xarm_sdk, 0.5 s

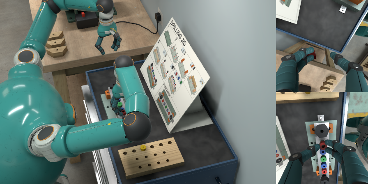R 371 -95 97, -3 2 -100, -100 9 3, 12, tips 0 -14 145, 12 16 146, -12 15 146. L 429 269 125, 0 1 -100, -97 -23 0, 42, tips 0 30 146, 12 -29 146, -12 -29 147. Base. Camera 9 -1226 1313, 25 68 -69, 93 -36 -2
right.set_servo_cartesian([370.9, -95.0, 96.9, 178.4, 0.8, -95.5])
right.set_gripper_position(79)
right.move_thumb(0.0, -13.6, 145.1)
right.move_index(11.5, 15.5, 146.0)
right.move_middle(-11.5, 14.9, 146.3)
left.set_servo_cartesian([429.1, 268.9, 124.8, -179.8, 0.3, -76.7])
left.set_gripper_position(285)
left.move_thumb(0.0, 30.3, 145.7)
left.move_index(11.5, -29.1, 146.4)
left.move_middle(-11.5, -29.1, 147.1)
base.move(0.0, 0.0, 0.0)

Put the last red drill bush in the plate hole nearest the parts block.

right.set_servo_cartesian([371.0, -93.7, 92.3, 178.3, 0.9, -95.6])
right.set_gripper_position(0)
right.move_thumb(0.0, -2.9, 140.3)
right.move_index(11.5, 7.0, 143.0)
right.move_middle(-11.5, 6.0, 143.3)
left.set_servo_cartesian([429.2, 269.1, 124.6, -179.9, 0.3, -76.7])
left.move_thumb(0.0, 30.2, 145.8)
left.move_index(11.5, -29.0, 146.7)
left.move_middle(-11.5, -29.0, 147.1)
base.move(-0.1, 0.2, 0.0)
